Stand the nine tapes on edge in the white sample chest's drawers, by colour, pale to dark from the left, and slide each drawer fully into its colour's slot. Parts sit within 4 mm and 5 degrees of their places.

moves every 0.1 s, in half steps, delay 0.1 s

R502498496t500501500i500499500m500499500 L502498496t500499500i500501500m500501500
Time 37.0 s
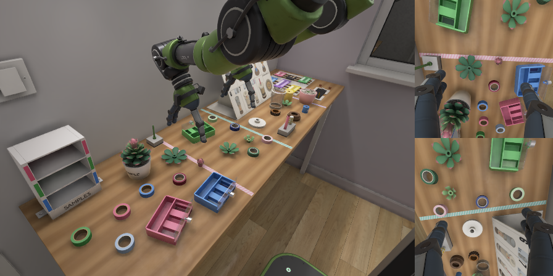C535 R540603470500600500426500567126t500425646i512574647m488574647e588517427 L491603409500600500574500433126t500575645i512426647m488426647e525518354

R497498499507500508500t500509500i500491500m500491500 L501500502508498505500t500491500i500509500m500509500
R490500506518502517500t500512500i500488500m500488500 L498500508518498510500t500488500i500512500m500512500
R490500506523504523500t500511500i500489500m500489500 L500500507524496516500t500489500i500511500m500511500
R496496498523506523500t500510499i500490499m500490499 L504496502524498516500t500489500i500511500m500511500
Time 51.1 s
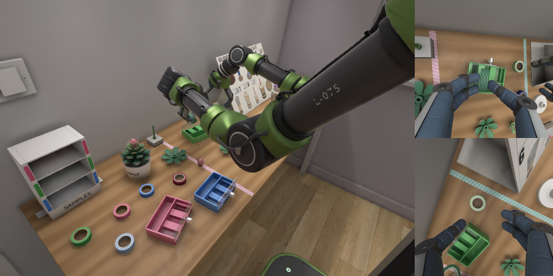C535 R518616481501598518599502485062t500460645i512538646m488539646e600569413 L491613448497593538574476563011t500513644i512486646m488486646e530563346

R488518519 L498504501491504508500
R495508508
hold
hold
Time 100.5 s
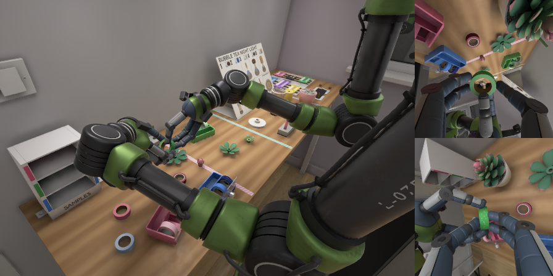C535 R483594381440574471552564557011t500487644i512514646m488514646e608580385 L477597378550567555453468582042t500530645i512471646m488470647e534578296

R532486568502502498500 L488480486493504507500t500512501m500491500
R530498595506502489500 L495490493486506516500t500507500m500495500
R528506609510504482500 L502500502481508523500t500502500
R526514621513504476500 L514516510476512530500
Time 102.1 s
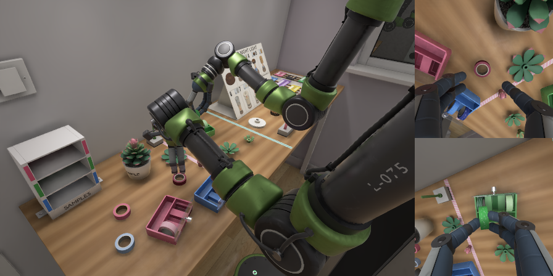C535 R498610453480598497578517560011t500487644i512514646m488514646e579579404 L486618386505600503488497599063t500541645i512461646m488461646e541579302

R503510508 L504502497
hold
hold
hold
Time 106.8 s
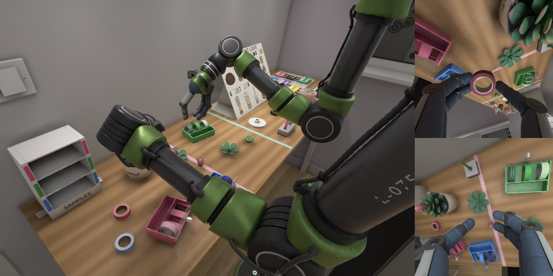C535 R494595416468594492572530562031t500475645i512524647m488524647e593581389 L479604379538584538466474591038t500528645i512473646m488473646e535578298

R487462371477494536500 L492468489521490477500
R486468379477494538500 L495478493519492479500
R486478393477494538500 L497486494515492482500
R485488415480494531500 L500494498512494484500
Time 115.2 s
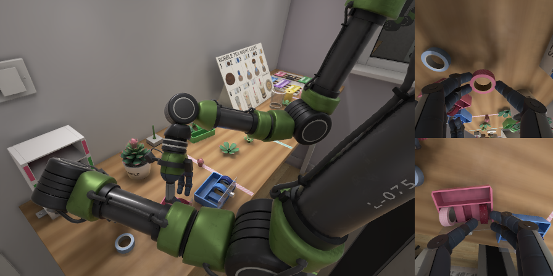C535 R490622356509600498533499594021t500481645i512519646m488519646e575580386 L448625350526592529440492580038t500527645i512472646m488472646e527576295

R476450489481510521500 L486436447532498483500
R455440480476512528500 L486436445532498483500
R435428471472512530500 L486436444532500483500
R420422463472512532500 L488440443532500483500
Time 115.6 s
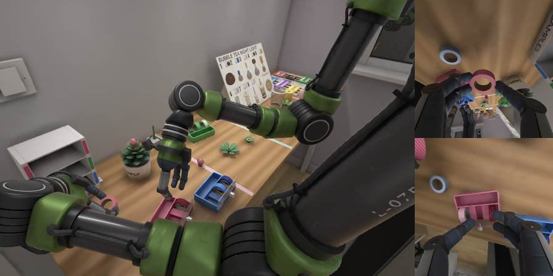C535 R484613353496599487537514592031t500476645i512523646m488523647e577580387 L445615341534582545438483577038t500527645i512472646m488472646e523575290

R409420459472512532500 L486444445532498485500
R404422455472514530500 L488448449532498483500
R404428455470514531500 L492456457532498483500
R406434455470514533500 L493462465532500483500
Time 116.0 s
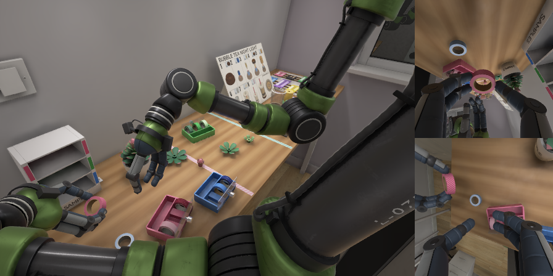C535 R466598345475592471539537584031t500476645i512523646m488523647e569578386 L443604332541567562435474572038t500527645i512472646m488472646e518573285

R417446460471514535500 L496472474528500486500
R432462466472512532500 L500482484524498486500
R454478476476510528500 L503490492521498489500
R474490486481508521500 L504496497517500491500
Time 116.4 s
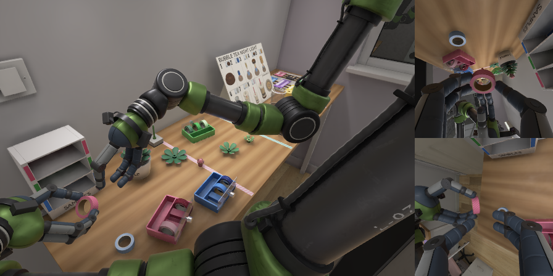C535 R453591338457581459536557574031t500475645i512523646m488523647e566578386 L442601328546553571432469567038t500527645i512472646m488472646e515572282

R489498494488506514500
hold
hold
hold
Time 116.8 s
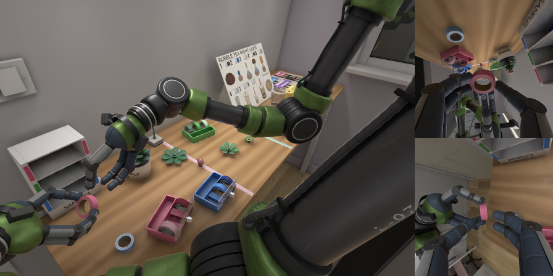C535 R451591337452576456535563570031t500475645i512523646m488523647e568578386 L442600328547549573432467565038t500527645i512472646m488472646e514571282

R502498502 L502498502500498500500
hold
hold
hold
hold
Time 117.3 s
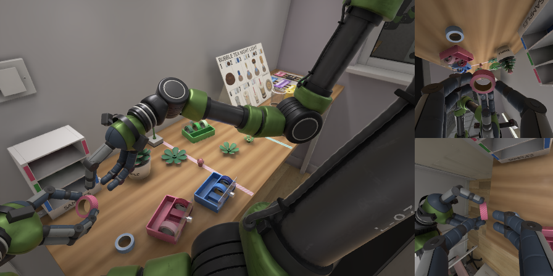C535 R451591337452576456535563570031t500475645i512523646m488523647e568578386 L442600328547549574431467565038t500527645i512472646m488472646e514572282

L504498501
R502496502 L507498503
hold
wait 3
R499508496
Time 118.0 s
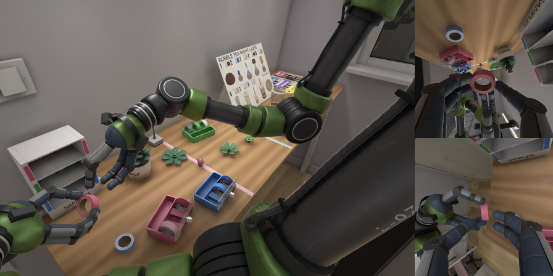C535 R451590337451576456535563570031t500475645i512523646m488523647e568578386 L443600329547549574431467565038t500527645i512472646m488472646e515572282

R495518491500500502500
R487528484
R483532482t500503500i500496500m500496500
R485530482t500511500i500489500m500489500
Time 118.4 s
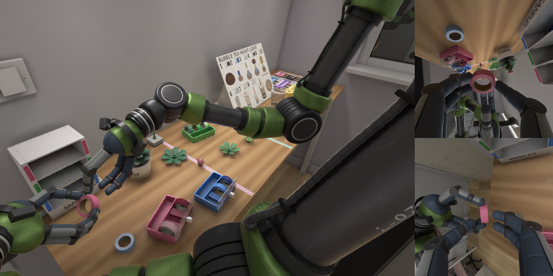C535 R449594335451575456534563570031t500476645i512523646m488523647e567578385 L443600329547549574431467565038t500527645i512472646m488472646e515572282

R488524486
R495514491t500502499i500498499m500498499
Rt500501501i500497500m500497500
Rt500502499i500498499m500497499
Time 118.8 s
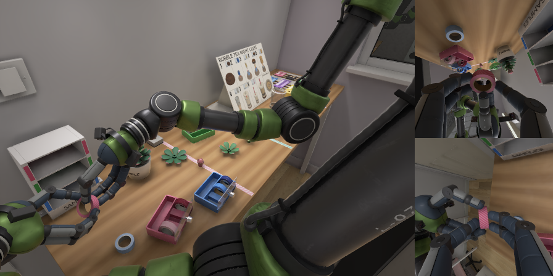C535 R447598333451575456534563570015t500483645i512516646m488516646e565577384 L442600328547549574431467565038t500527645i512472646m488472646e515572282

Rt500507498i500493498m500493498 L502498502
Rt500511496i500491497m500491497
Rt500511496i500491497m500491497 Lt500492498i500507499m500507499
Rm500491497 Lt500497500i500502500m500502500
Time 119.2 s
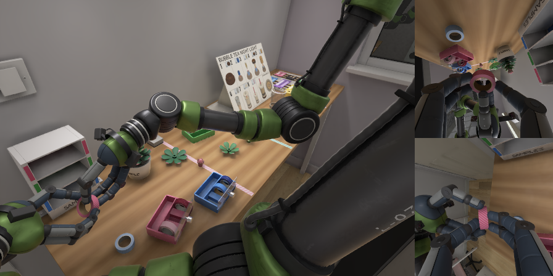C535 R447598333451575456534563570011t500486644i512514646m488514646e565577384 L442600329547549574431467565038t500527645i512472646m488472646e515572282

R502498502 Lt500501500i500499500m500499500
Rt500509497 Lt500502500i500498500m500498500
R502496502i500491497 L502498500t500500499i500500499m500500499
R507490505 L497492490t500501500i500499500m500499500
R512484510500498500500 L491484481t500507500i500494500m500494500
R516482512504496497500 L489482477496500503500t500513500i500491500m500489500
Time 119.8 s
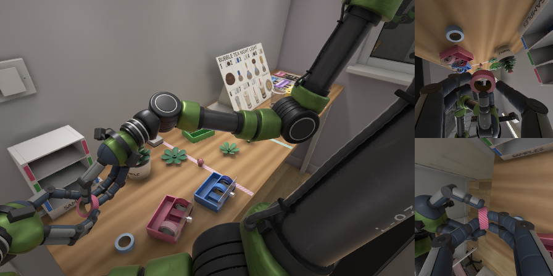C535 R447597333451575456534563570011t500486645i512513646m488514646e565577384 L442600328547549574431467565042t500529645i512470646m488470646e515572282

R518486512507496493500 L491484481491502505500t500511500i500492500m500491500
R526492510510492486500 L498492488481502509500t500506500m500495500
R537500515513490480500 L507500495474502514500
R556510522517488475500 L519512503466502517500
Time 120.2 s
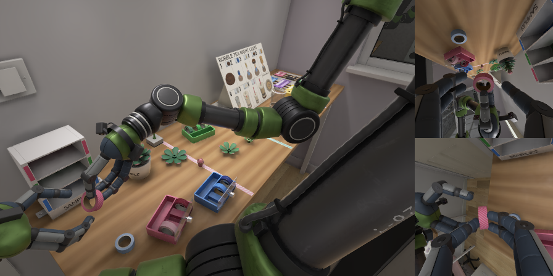C535 R450595335456579458535558573011t500486645i512513646m488513646e565577385 L440598324545555570433469567062t500541645i512462646m488461646e514571281

R575520527520488473500 L529522508462502520500
R590528531520486473500 L541532514461502522500
R598534532520486473500 L549540517459502522500
R598540532520486473500 L554548520459504522500
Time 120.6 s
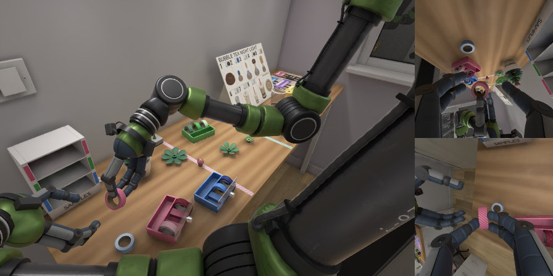C535 R461598339470588464537546581011t500486645i512513646m488513646e568578385 L444602325540571558436476573062t500541645i512462646m488461646e519574283

R595544530520486473500 L554552522459502522500
R589546527520486473500 L552554525459502520500
R580546525522486472500 L546550524459502520500
R563540519520486473500 L537544519460502520500
